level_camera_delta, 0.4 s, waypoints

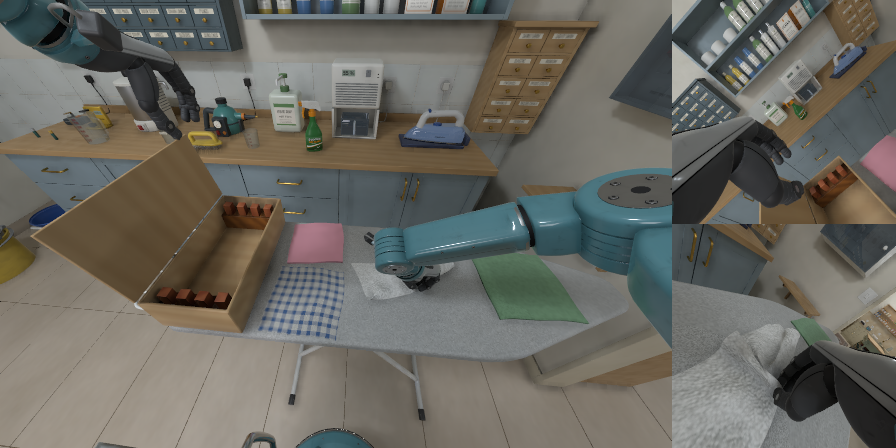R 199 504 308, 1 100 0, 95 -1 31, 0, tips 16 44 119, 20 59 122, 4 61 122. L -256 131 389, 3 98 20, -9 20 -98, 36, tips 15 -21 124, 21 -72 126, 4 -72 125. Base. Head 6 43. Camera 1398, 0 68 73, 100 0 0

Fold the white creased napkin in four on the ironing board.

R500501500500500500499t500500502i500496501m500498501 L500500500500500500501t501499500i500500500m500500500
